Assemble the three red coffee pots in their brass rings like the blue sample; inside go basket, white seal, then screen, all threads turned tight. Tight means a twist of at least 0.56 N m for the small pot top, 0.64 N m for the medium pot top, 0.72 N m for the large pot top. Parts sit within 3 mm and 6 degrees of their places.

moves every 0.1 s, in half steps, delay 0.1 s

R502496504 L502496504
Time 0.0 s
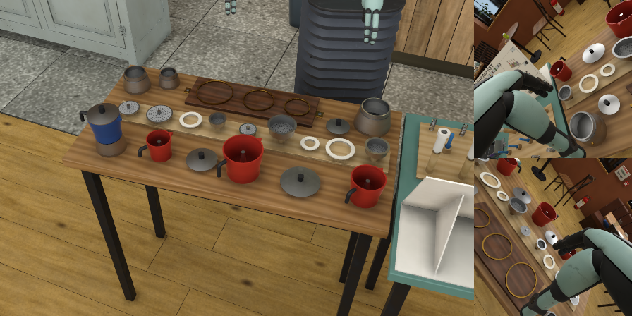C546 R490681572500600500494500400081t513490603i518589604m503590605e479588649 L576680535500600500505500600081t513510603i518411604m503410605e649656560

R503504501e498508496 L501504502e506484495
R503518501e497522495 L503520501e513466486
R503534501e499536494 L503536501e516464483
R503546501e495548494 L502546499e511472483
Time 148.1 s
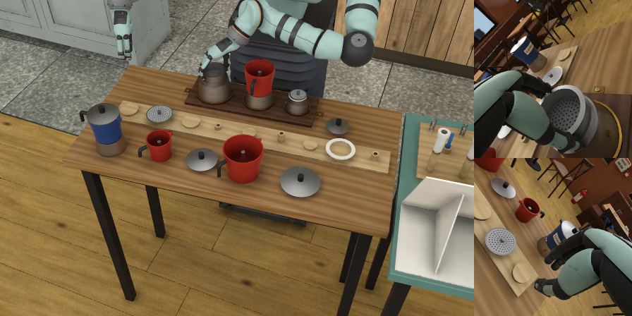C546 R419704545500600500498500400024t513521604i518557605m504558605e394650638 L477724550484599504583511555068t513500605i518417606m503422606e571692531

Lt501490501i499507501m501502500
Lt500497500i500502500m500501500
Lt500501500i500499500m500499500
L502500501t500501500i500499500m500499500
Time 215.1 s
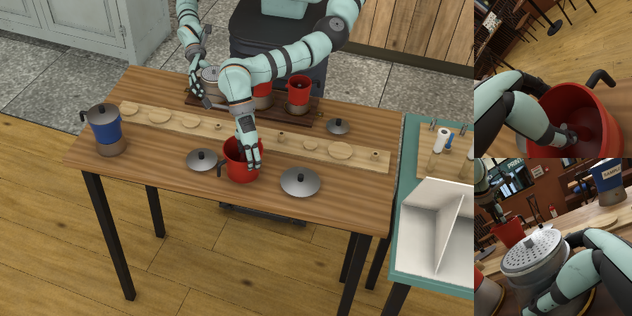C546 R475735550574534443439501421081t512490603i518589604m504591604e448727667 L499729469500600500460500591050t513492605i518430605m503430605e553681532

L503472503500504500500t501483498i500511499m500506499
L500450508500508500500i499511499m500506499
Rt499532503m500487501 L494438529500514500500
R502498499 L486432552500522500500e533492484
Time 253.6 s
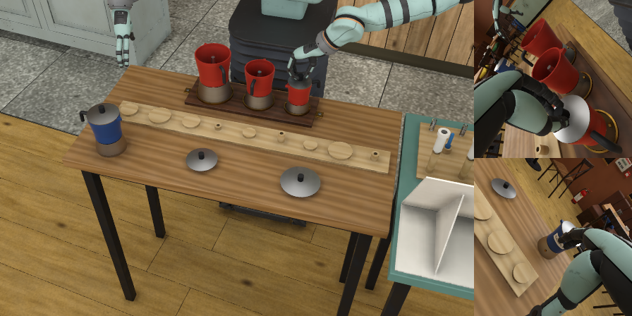C546 R419704545500600500498500400081t513478596i518601597m503602598e393656638 L537714533496600501599504490011t512473605i518447606m503450604e631651540

Lt501503500i500497500m500496500
Lt500508500i500493500m500491501
Lt500508500i500493500
hold
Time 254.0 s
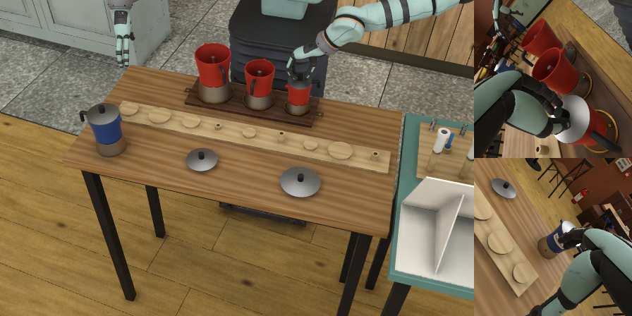C546 R419704545500600500498500400081t513478596i518601597m503602598e393656638 L537714533496600501599504490025t513479605i518441606m503442605e631651540

Li499498499m500497500
hold
hold
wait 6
L502490501
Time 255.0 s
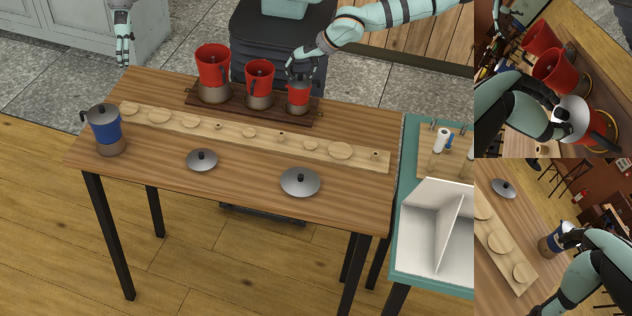C546 R419704545500600500498500400081t513478596i518601597m503602598e393656638 L537714533496600501599504490030t513482605i517439605m503439605e631651540

L502476501
L495462497500496500500
L485450490500490500500
L464460475500486500500t500499500i500501500m500501500
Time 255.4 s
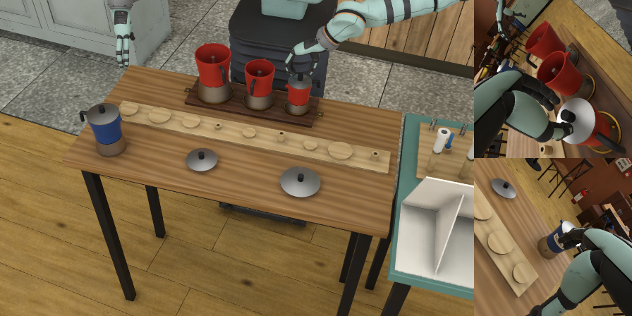C546 R419704545500600500498500400081t513478596i518601597m503602598e393656638 L535707531496600501600504494030t513482605i517439605m503439605e630648540

L439490455499482498500
L424512445499478498500
L419520442500476500500
L419522442498476501500
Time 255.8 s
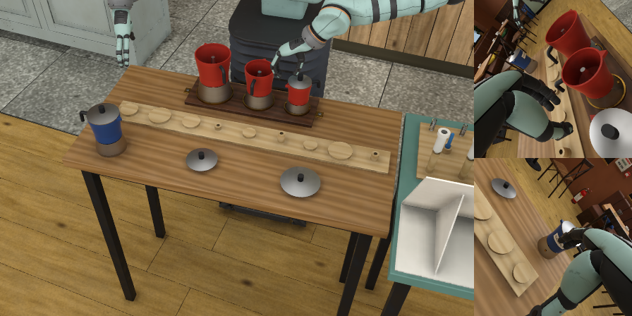C546 R419704545500600500498500400081t513478596i518601597m503602598e393656638 L522707521497600501600503507028t513481605i517440605m503440605e615650530

L422524443498478501500
L422524443498478501500
L421524441498476499500e408516476
L421524441498476499500e408516483
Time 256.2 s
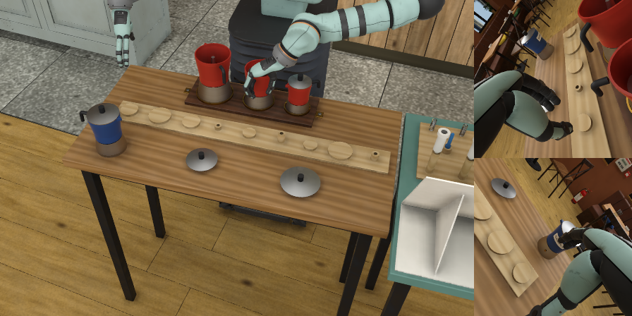C546 R419704545500600500498500400081t513478596i518601597m503602598e393656638 L502713506499600502597501526028t513481605i517440605m503440605e596654524

L421524441496478501500e407522489
L421526441498476501500
L421524441498476499500
L424524445496478499500
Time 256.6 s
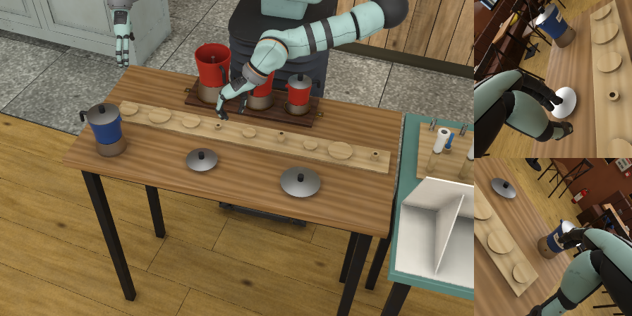C546 R419704545500600500498500400081t513478596i518601597m503602598e393656638 L486719495500600502592500540028t513481605i517440605m503440605e574659523

L428524445496478501500
L442532456496480501500
L463544473496484501500
L481538485496490501500
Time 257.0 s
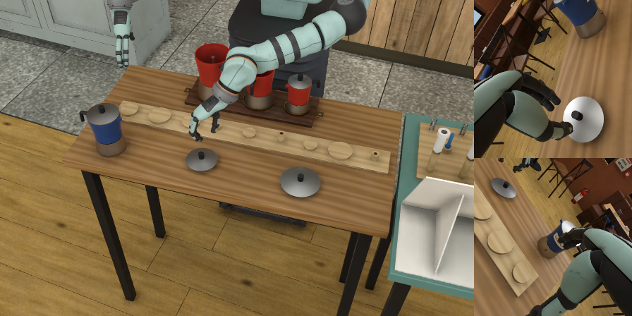C546 R419704545500600500498500400081t513478596i518601597m503602598e393656638 L472726484500600501585499553028t513481605i517440605m503440605e555667528

L496518495
hold
hold
hold
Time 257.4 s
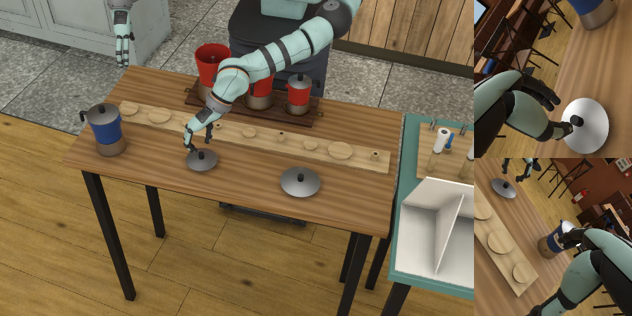C546 R419704545500600500498500400081t513478596i518601597m503602598e393656638 L470730482500600500583500556028t513481605i517440605m503440605e553669529

hold
hold
L503496503
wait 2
L505518503
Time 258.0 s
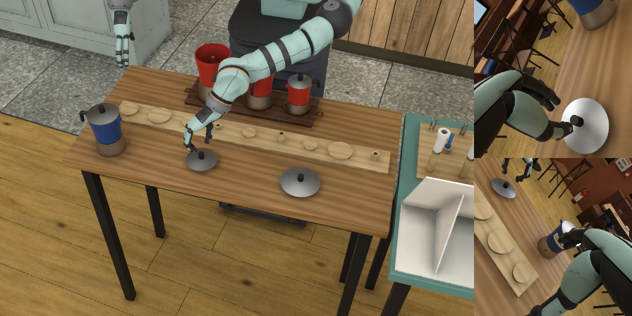C546 R419704545501600500498500400081t513478596i518601597m503602598e393656638 L470730482500600500583500556028t513481605i517440605m503440605e553669529

L505538505
L505540503
L505532503
L505518503500500500500
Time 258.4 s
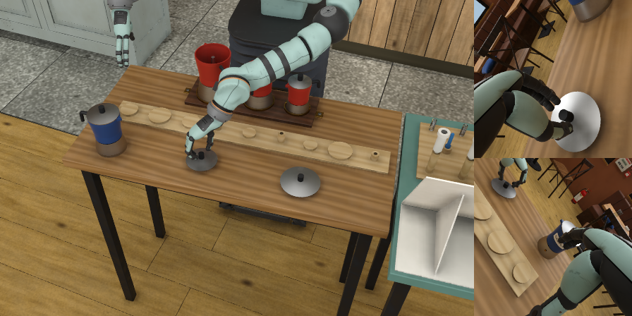C546 R419704545501600500498500400081t513478596i518601597m503602598e393656638 L470739483500600500583500556028t513481605i517440605m503440605e552674530

hold
hold
Lt500496500i500502500m500503500
Lt500494500i500504500m500505500
Lm500505500
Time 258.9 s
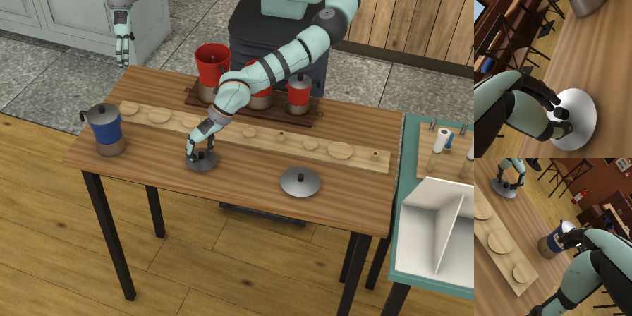C546 R419704545501600500498500400081t513478596i518601597m503602598e393656638 L470739483500600500583500556021t513477605i517443605m503444605e552675531

Lt500495500i500504500m500505500
Lt499495500i500504500m500505500
Lt499495500i500504500m500505500
Lt500495500i500504500m500505500
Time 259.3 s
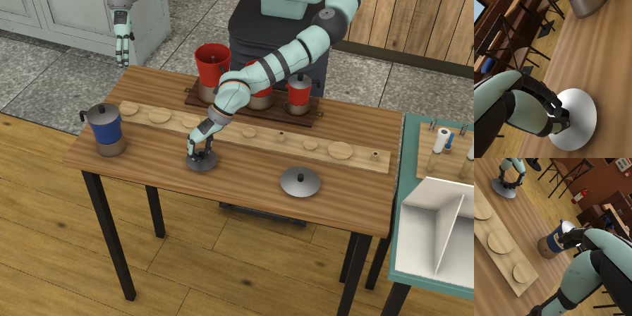C546 R419704545501600500498500400081t513478596i518601597m503602598e393656638 L470739483500600500583500556011t512472605i517447605m503449605e552675531

Lt500499499i500505500m500504500
L503496503t500496498i500502499m500500499
Lt501491497i500504498m500500499
L503492503t501490497m500500499
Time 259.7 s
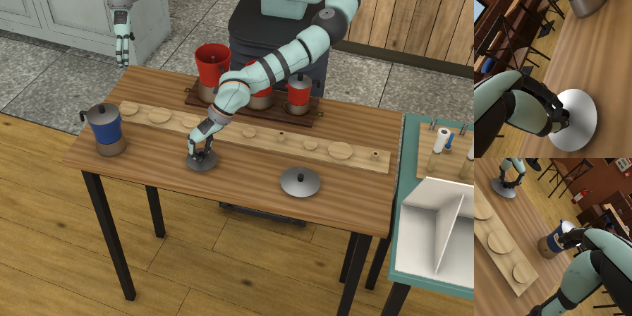C546 R419704545501600500498500400081t513478596i518601597m503602598e393656638 L470739483500600500583500556009t512471604i517448605m503451605e552675531

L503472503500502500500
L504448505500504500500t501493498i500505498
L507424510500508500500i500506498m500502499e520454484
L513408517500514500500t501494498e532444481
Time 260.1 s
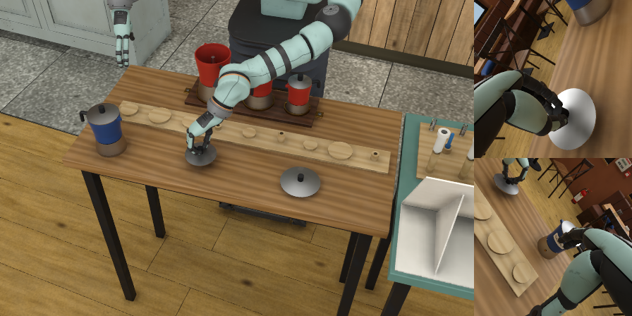C546 R419704545501600500498500400081t513478596i518601597m503602598e393656638 L471727484500600499586500552008t513470604i518447605m503451604e555668528

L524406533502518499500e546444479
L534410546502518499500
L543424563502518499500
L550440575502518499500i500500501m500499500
